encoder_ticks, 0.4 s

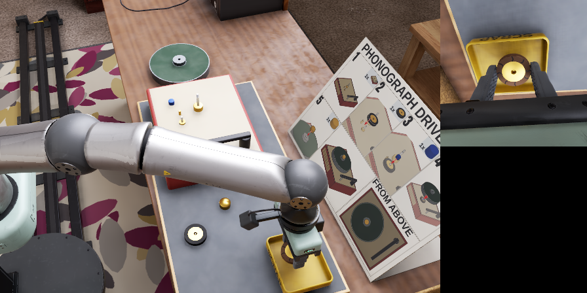R joints 33 59 11 39 -10 78 -25, 669 -355 865, 6 -4 -100, 3 100 -4, 46. Torso joints 387. Base. Camera 433 -662 1628, 17 61 -78, 96 -28 0
2424,2720,2173,2497,1936,2934,1769,46,387,0,0,2048

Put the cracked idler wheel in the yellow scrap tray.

2425,2744,2168,2503,1938,2915,1781,36,387,0,0,2048
